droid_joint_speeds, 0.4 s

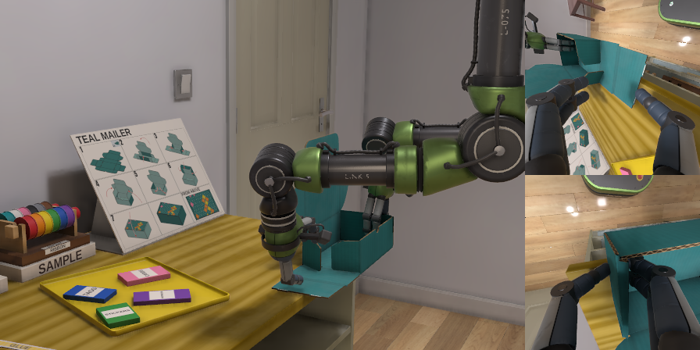R joints -15 -3 90 -29 -88 -79, 439 -152 34, 2 19 -98, -13 97 18, 4, tips 0 -9 141, 12 12 144, -12 12 145. L joints 25 -9 96 13 -90 -104, 398 224 81, 16 -78 -60, -12 59 -80, 66, tips 0 42 146, 12 -41 147, -12 -41 147. Torso joints 801. Base. Camera -248 1217 478, 59 -78 -20, -80 -60 1

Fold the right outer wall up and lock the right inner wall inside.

[0.00, 0.00, 0.00, 0.00, 0.00, 0.00, 1.00, 0.000, -0.003, 0.004, 0.000, 0.000, 0.000, 0.000, -0.003, -0.003, 0.00, 0.00, 0.00, 0.00, 0.01, -0.03, 0.53, 0.000, -0.003, 0.000, 0.000, 0.005, 0.000, 0.000, 0.005, 0.000, 0.000, 0.000, 0.000, 0.000]
